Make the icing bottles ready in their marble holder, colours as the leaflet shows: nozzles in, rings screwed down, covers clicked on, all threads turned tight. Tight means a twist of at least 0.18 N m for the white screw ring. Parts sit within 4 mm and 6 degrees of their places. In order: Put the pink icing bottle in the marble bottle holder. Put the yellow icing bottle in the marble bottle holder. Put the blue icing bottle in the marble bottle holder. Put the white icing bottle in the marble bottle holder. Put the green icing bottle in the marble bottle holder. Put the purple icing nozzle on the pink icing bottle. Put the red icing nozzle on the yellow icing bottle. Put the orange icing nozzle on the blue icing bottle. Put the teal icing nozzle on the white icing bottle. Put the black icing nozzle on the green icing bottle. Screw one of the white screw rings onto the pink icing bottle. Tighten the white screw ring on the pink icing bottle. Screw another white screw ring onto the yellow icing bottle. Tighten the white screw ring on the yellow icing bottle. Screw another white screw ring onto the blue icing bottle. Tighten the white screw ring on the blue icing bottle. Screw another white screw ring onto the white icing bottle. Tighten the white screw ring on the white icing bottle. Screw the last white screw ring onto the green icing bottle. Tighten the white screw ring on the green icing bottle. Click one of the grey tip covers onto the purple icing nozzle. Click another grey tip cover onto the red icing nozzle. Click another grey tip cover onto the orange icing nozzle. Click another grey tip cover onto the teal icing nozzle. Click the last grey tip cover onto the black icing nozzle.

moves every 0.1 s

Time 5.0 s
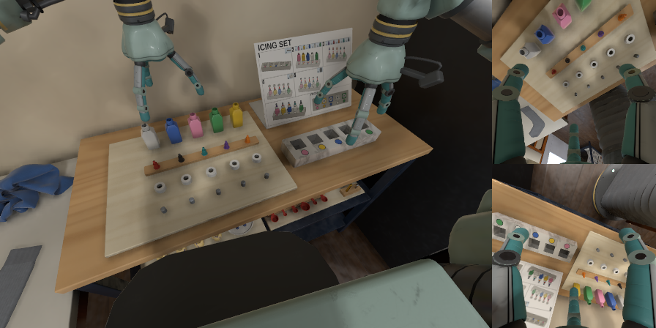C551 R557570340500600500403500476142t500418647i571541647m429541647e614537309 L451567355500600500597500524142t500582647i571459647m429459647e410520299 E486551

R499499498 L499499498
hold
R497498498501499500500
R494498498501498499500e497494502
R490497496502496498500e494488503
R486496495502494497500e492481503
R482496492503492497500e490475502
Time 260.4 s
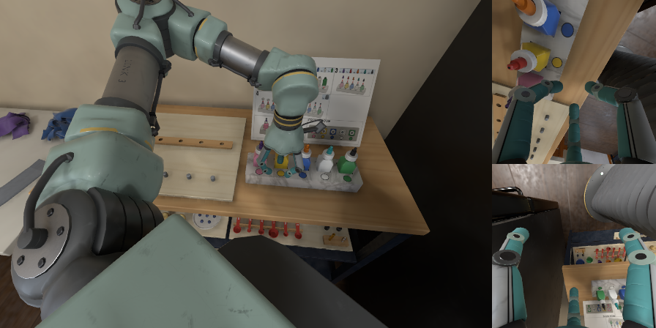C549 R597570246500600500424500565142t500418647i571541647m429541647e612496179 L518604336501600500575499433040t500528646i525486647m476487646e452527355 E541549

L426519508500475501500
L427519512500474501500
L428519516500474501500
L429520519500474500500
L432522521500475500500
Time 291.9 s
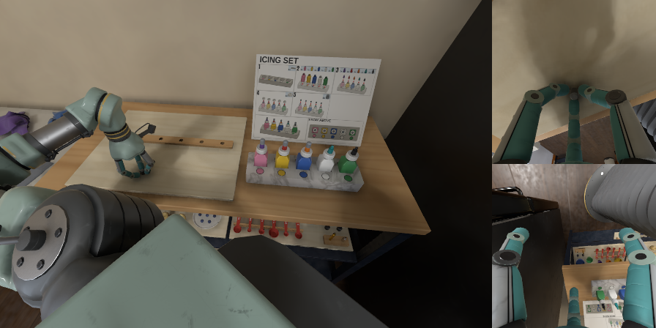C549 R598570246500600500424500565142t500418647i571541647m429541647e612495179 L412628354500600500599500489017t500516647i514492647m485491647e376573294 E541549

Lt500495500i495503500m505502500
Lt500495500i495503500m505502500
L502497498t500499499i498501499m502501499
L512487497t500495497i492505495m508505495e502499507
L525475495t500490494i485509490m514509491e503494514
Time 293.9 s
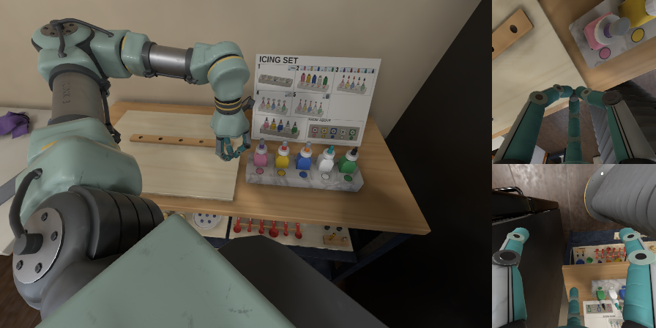C549 R597570246500600500424500565142t500418647i571541647m429541647e612495179 L491602348499600500599501490008t500511646i510495646m488493646e422536349 E541549

L580479501
L580479503
L580479504i483506490
L580479505e580480504
L579479505
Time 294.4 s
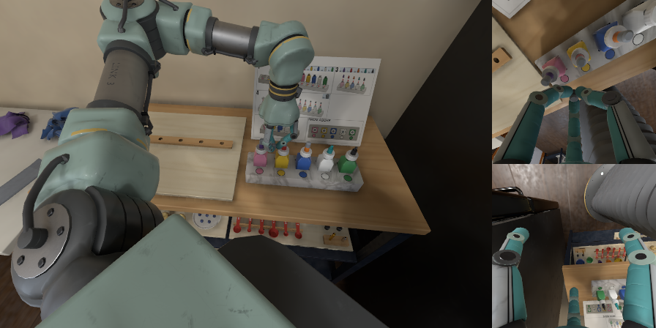C549 R597570246500600500424500565142t500418647i571541647m429541647e611495179 L518595349499600500599501490008t500511646i510495646m488493646e451527355 E541549

L579479507
L579481507
L577487508
L573496508
L558508506
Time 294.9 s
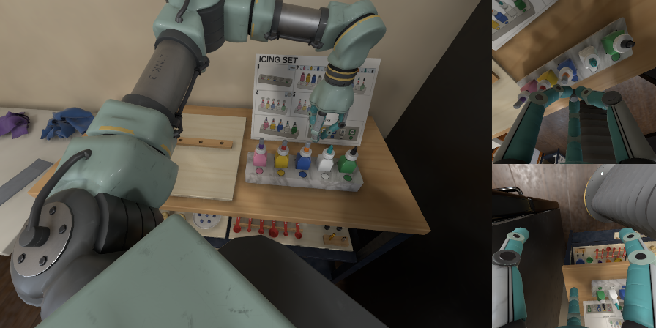C549 R597570246500600500424500565142t500418647i571541647m429541647e611495179 L550589353499600499599501490008t500511646i510495646m488493646e480523352 E541549

L541517504
L522517502
hold
hold
hold
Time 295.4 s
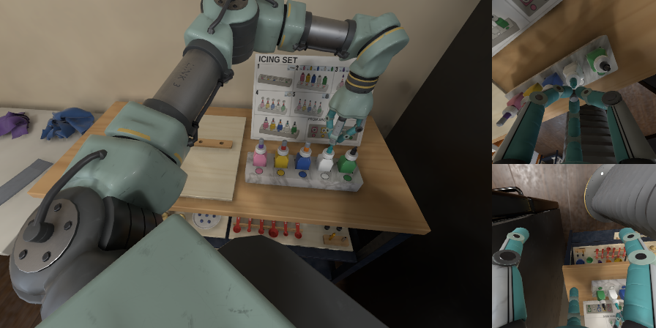C549 R597570246500600500424500565142t500418647i571541647m429541647e611495178 L561594354500600500599500489008t500511646i510495646m488493646e490527350 E541549

hold
hold
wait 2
L498499500
L497499500
hold
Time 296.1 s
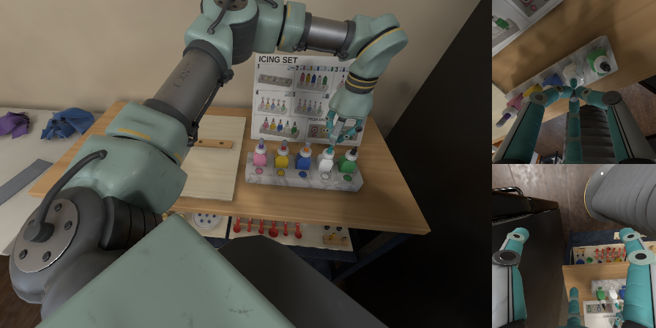C549 R597570246500600500424500565142t500418647i571541647m429541647e611495179 L561594354500600500599500489008t500511646i510495646m488493646e490527350 E541549

hold
L498499500i483505491
hold
hold
L499500500t499482490i476511484m525515481
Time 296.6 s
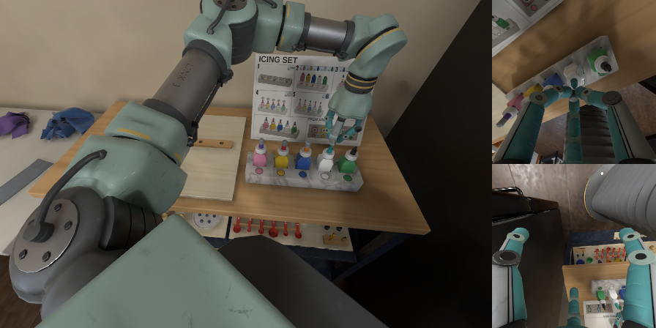C549 R597570246500600500424500565142t500418647i571541647m429541647e611495179 L560594354500600500599500489008t500511646i509494646m488493646e490527350 E541549

L499502501t499479487i472514479m530518476
L500504501t499478486i472514478m530518475
L500506501t499479486
L500507501t499479486m531517475
L499508500t499479486
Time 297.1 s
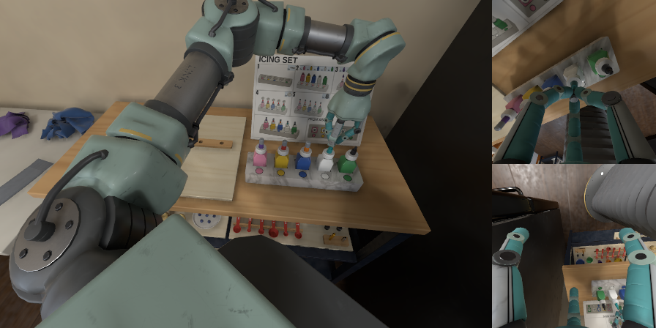C549 R597570246500600500424500565142t500418647i571541647m429541647e611495179 L561596355500600500599500489007t500510645i509495646m487493646e490528350 E541549

L499507500
L498507499
L498507499
L498507499
L498508500
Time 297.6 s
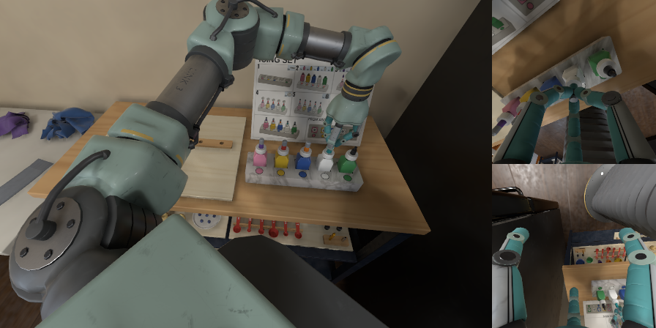C549 R597570246500600500424500565142t500418647i571541647m429541647e611495179 L561599355500600500599500490007t500510645i509495646m488493646e491530351 E541549

L499508500
L499508500t499480488i472513479
L499508499
L498510500
L498512500
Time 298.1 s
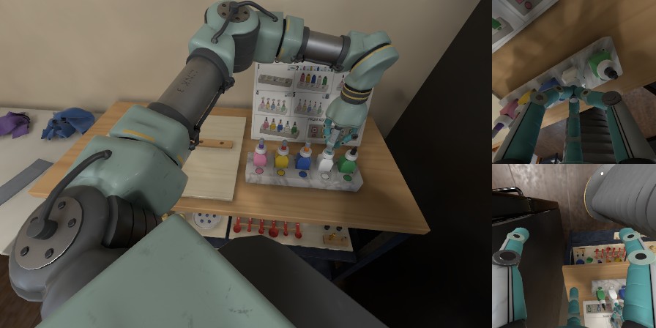C549 R597570246500600500424500565142t500418647i571541647m429541647e611495179 L561601355500600500599500489007t500510645i509495645m488493646e491531351 E541549

L498513500
L498511500
L498499500t500479486i472516477m529517477
hold
hold
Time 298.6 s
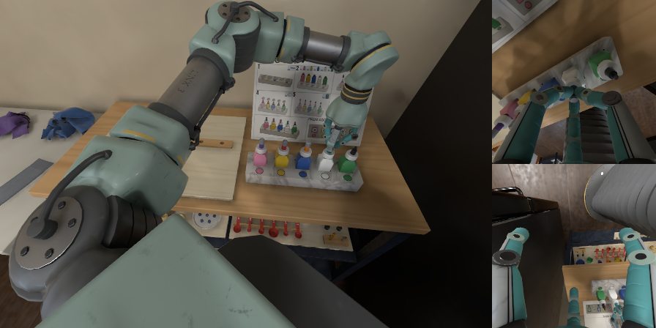C549 R597570246500600500424500565142t500418647i571541647m429541647e611495179 L561600355500600500599500490007t500510645i509495645m487493646e491531351 E541549

hold
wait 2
Lt500488493i483509489m518510489
L498499500t500499499i498501499m502501499
Lt500501500i501499500m499499500
L498496499t500502500i502499500m498499500
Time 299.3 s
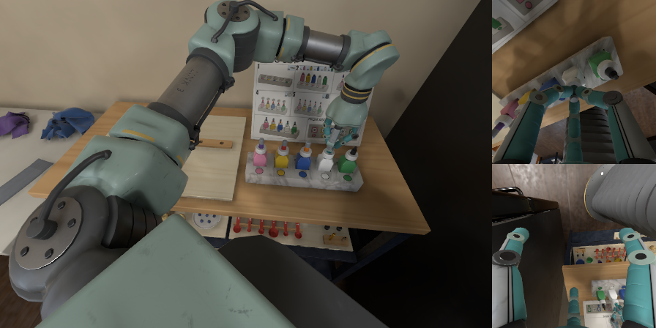C549 R597570246500600500424500565142t500418647i571541647m429541647e611495179 L561600355500600500599500490010t500512645i510495646m486493646e491531351 E541549

L495482499t500503500i503498500m497498500
L490466498t500507500i507496500m494496500
L472457497t500516500i513492500m489493500
L453460494t500513501i511493501m492495501
L435474492
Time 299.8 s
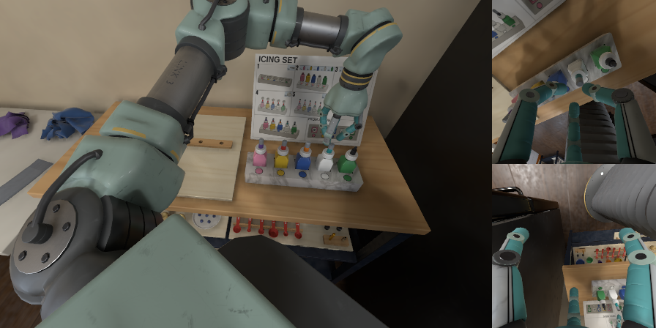C549 R597570246500600500424500565142t500418647i571541647m429541647e611495178 L555591354500600500599500489035t500526646i521488646m477487646e484524351 E541549

L425489492
L420501492
L419509492
L419512492
L419514492
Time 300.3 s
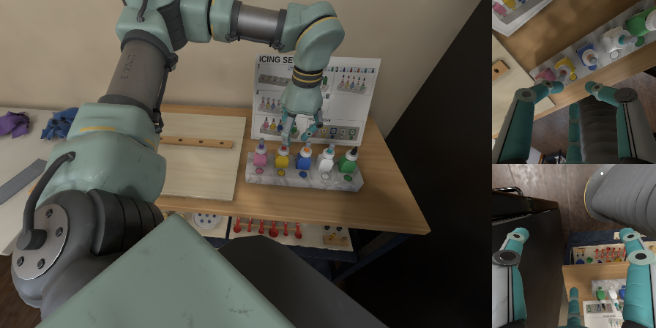C549 R597570246500600500424500565142t500418647i571541647m429541647e611495179 L527590352501600500599500489040t500528647i524486647m476486647e457524354 E541549

L419514493
L419514493
L419514494
L419514495
L419514496
